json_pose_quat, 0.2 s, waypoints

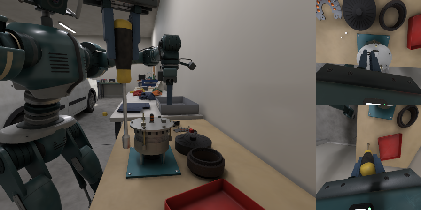R 469 -261 364, -1 1 -100, 76 66 0, 29. L 496 64 227, 0 1 -100, 18 -98 -1, 9. Base. Camera 595 -518 327, -24 95 -19, 97 24 0
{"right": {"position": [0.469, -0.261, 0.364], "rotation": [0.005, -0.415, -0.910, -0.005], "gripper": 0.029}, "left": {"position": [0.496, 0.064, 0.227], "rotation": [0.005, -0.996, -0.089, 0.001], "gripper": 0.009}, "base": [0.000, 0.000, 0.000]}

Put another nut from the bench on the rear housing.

{"right": {"position": [0.469, -0.261, 0.365], "gripper": 0.000}, "left": {"position": [0.503, 0.041, 0.215], "rotation": [0.002, -0.950, -0.311, -0.001], "gripper": 0.000}}
